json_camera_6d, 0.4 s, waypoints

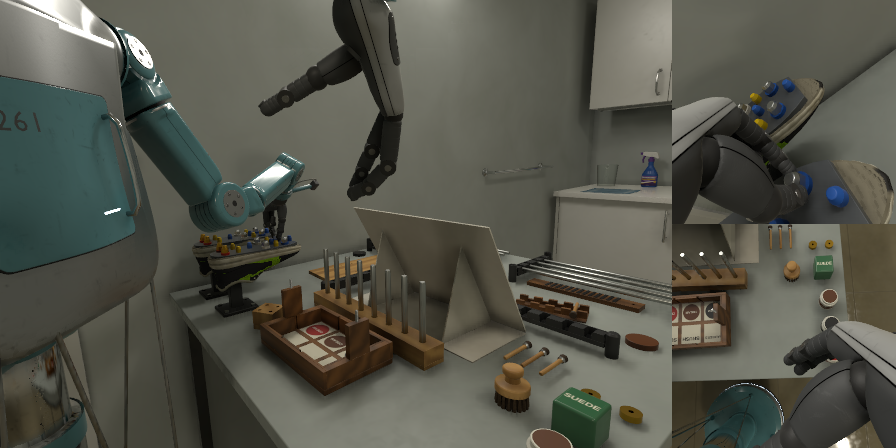R -20 -79 385, -66 61 44, 74 63 22, 96, tips 15 -12 123, 21 106 124, 4 106 125. L -178 32 1134, 5 98 18, 69 10 -72, 3, tips 15 -35 124, 16 -60 125, 7 -44 68. Base. Camera 416, -4 -98 -18
{"right": {"position": [-0.020, -0.079, 0.385], "rotation": [0.142, -0.471, 0.871, 0.741, 0.634, 0.222], "gripper": 0.096, "thumb": [0.015, -0.012, 0.123], "index": [0.021, 0.106, 0.124], "middle": [0.004, 0.106, 0.125]}, "left": {"position": [-0.178, 0.032, 1.134], "rotation": [0.727, -0.156, 0.669, 0.685, 0.100, -0.721], "gripper": 0.003, "thumb": [0.015, -0.035, 0.124], "index": [0.016, -0.060, 0.125], "middle": [0.007, -0.044, 0.068]}, "base": [0.000, 0.000, 0.000]}

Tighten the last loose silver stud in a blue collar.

{"right": {"position": [-0.020, -0.079, 0.386], "rotation": [0.142, -0.471, 0.871, 0.742, 0.633, 0.221], "gripper": 0.096, "thumb": [0.015, -0.012, 0.123], "index": [0.021, 0.106, 0.124], "middle": [0.004, 0.106, 0.125]}, "left": {"position": [-0.179, 0.031, 1.136], "rotation": [0.993, -0.024, -0.119, -0.112, 0.188, -0.976], "gripper": 0.000, "thumb": [0.017, -0.054, 0.117], "index": [0.019, -0.040, 0.118], "middle": [0.007, -0.044, 0.064]}, "base": [0.000, 0.000, 0.000]}
